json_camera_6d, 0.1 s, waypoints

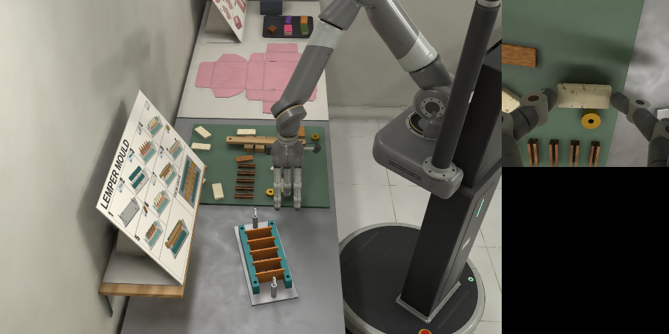R 113 50 1734, 2 75 66, -2 66 -75, 62, tips 0 -45 176, 30 107 170, 0 40 178, -30 106 171. Base. Camera 1269, -2 -74 -68
{"arm": {"position": [0.113, 0.050, 1.734], "rotation": [1.000, 0.000, -0.028, -0.021, 0.659, -0.752], "gripper": 0.062, "thumb": [0.000, -0.045, 0.176], "index": [0.030, 0.107, 0.170], "middle": [0.000, 0.040, 0.178], "ring": [-0.030, 0.106, 0.171]}, "base": [0.000, 0.000, 0.000]}

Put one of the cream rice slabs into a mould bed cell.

{"arm": {"position": [0.101, 0.069, 1.668], "rotation": [0.976, 0.135, -0.171, -0.217, 0.645, -0.733], "gripper": 0.047, "thumb": [0.000, -0.040, 0.175], "index": [0.030, 0.101, 0.173], "middle": [0.000, 0.032, 0.177], "ring": [-0.030, 0.101, 0.173]}, "base": [0.000, 0.000, 0.000]}
